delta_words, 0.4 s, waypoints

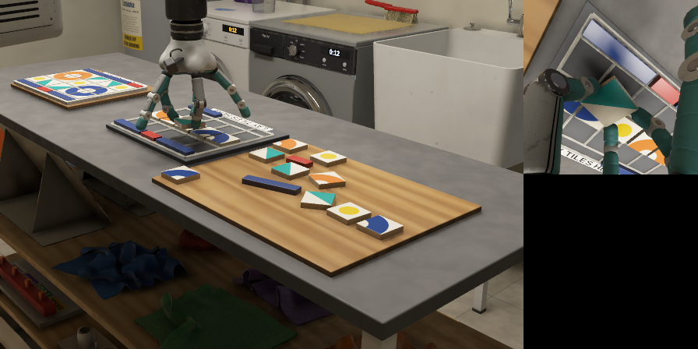R -133 375 1279, 0 100 0, -42 0 91, 50, tips 0 -34 147, 102 -33 138, 20 26 146, -19 26 146, -101 -33 138. Base. Camera 436, 0 36 93, 100 -1 0

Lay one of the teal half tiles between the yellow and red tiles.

R left 42 down 10 away 38 ccw 13 close 15t500504498i500500500m499497500r500497500l499499500 B500500500
